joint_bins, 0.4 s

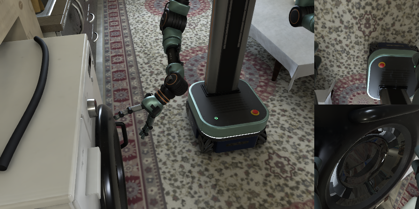R joints 1 24 72 -34 -63 -82, 450 -604 600, 21 -80 -57, -3 58 -82, 126, tips 0 -74 146, 12 74 147, -12 74 147. L joints 4 0 105 0 -109 90, 432 237 657, 0 0 -100, 0 -100 0, 126, tips 0 75 145, 12 -74 147, -12 -74 147. Torso joints 581. Camera 1149 -592 1303, -75 10 -66, 16 99 -4

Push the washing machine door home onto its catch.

129 130 125 130 130 128 255 128 127 127 128 128 128 128 128 128 128 127 128 127 128 128 255 128 128 128 128 128 128 128 128 128 128
